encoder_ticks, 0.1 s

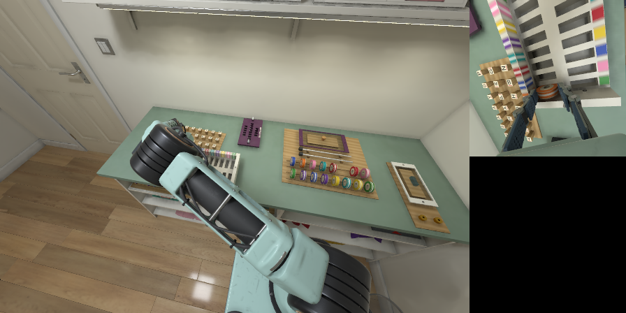R joints -70 68 -35 70 27 39 127, 501 482 868, 31 0 -95, -95 -2 -31, 51. Torso joints 433. Base. Camera -6 151 1564, 62 13 -78, 20 -98 0
1246,2817,1652,2848,2357,2491,3494,51,433,0,0,2048

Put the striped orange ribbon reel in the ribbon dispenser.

1248,2820,1654,2849,2358,2487,3493,66,433,0,0,2048
